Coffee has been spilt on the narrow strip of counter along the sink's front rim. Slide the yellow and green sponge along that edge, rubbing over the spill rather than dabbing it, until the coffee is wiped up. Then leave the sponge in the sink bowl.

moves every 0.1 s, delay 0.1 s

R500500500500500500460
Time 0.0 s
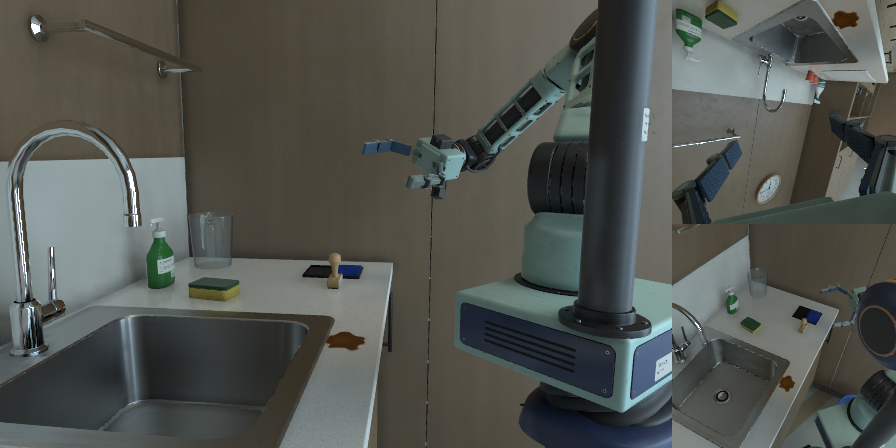C508 R524507500419507441556543429138e621452480

R494501501504500500460
R483502502510501501460
R471503503517502502465
R463503505525501502500
R458504506531500501500
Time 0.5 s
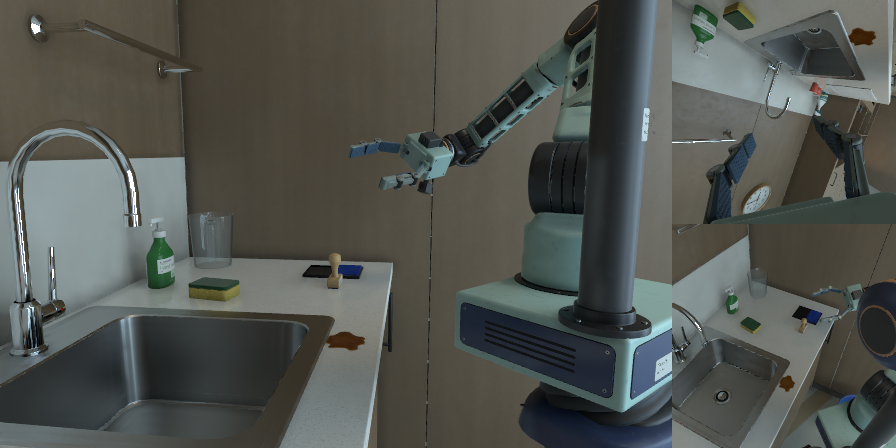C508 R515508501418516445553557438093e618450480

R455505506535499501500
R455505505538497501500
R458505506538496499500
R459505506537494498500
R460505506537491497500
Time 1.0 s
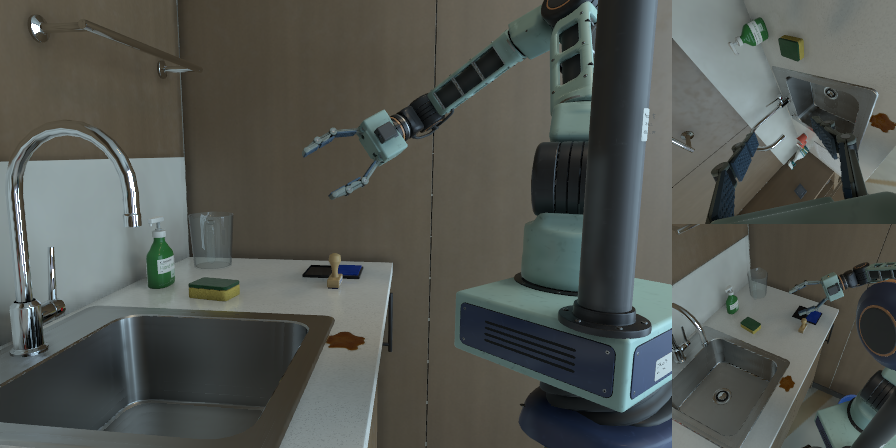C508 R491511504421547461554584491092e605441476

R461504506536489495500
R461504505536488494500
R461504505534486492500
R459504506534484490500
R458504507532483489500
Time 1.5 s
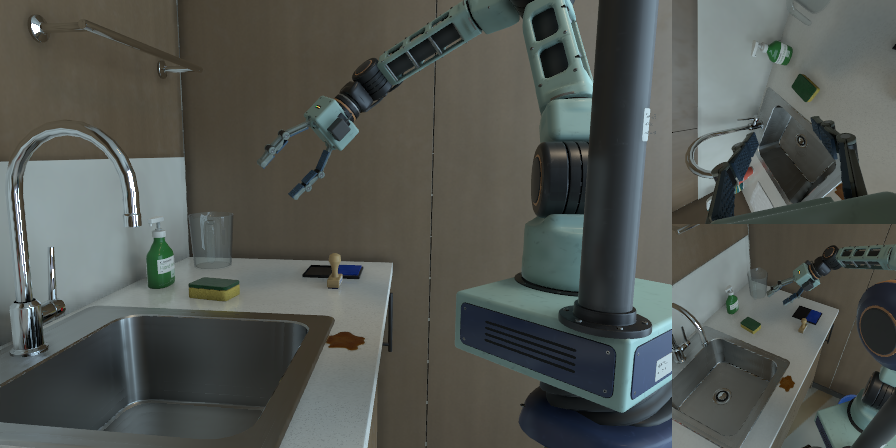C508 R469514506434573484555562557092e586434470

R456504507531482488500
R456505507529482487500
R458505506525484487500
R464503505519487489500
R472503505514490491500
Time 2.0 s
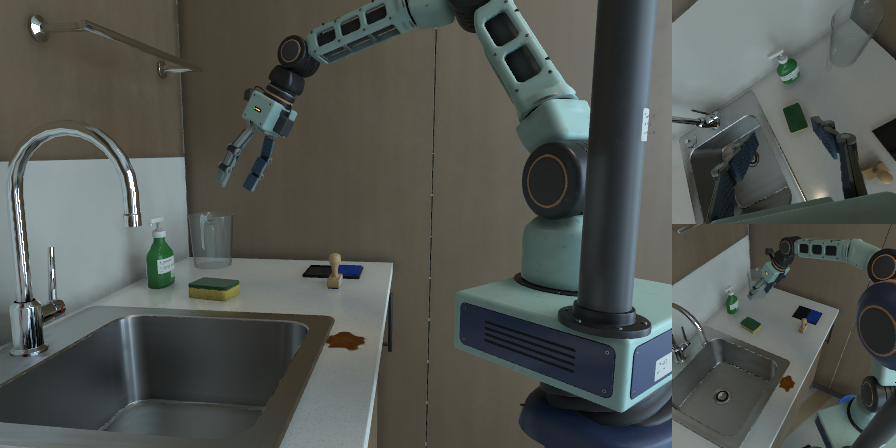C508 R446516509453588507536512592092e560437468

R481503504508494494500
R490502502
R497501501
hold
R500500500
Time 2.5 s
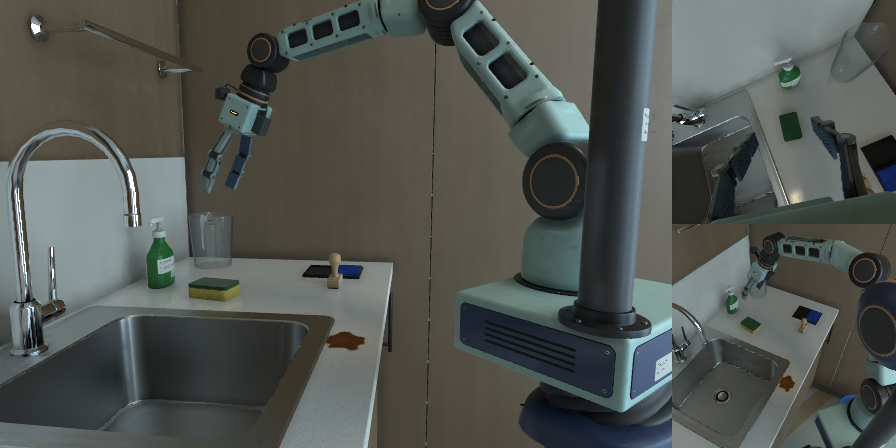C508 R439517510459590512530500596092e548442469

hold
hold
R500502500
R500506500e501507502
R500513500e502514501
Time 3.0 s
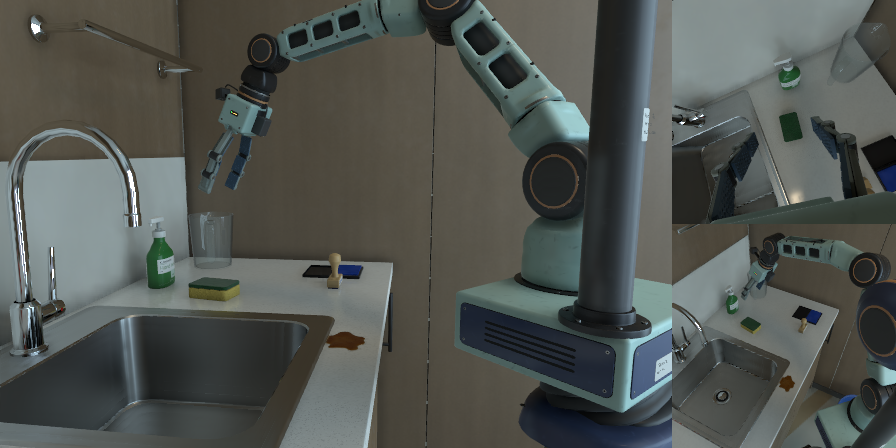C508 R438517510459590513530500595092e548442469

R500518500e501519500
R500522500501500500500e500520500
R500527500e500521501
R500525500e500521501
R499520500e500520500
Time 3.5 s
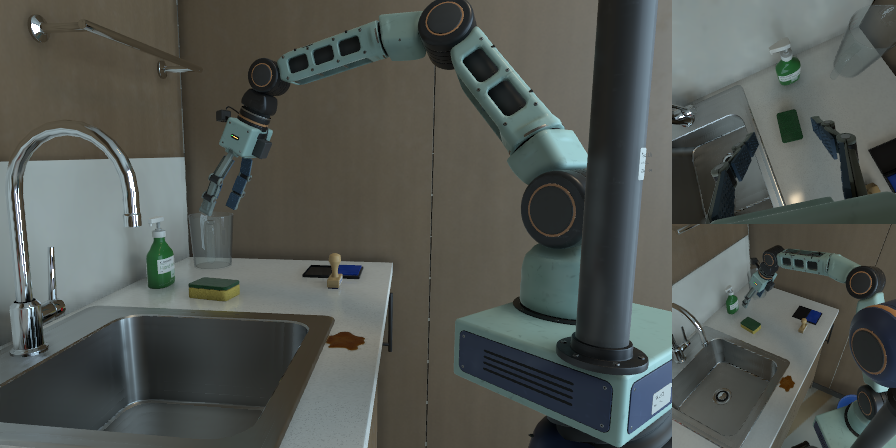C508 R439530510459590513530500595092e549452470

R500518500e500520500
R500520500e500520500
R500519500e500520500
R500519500e500520500
R500519500e500520499
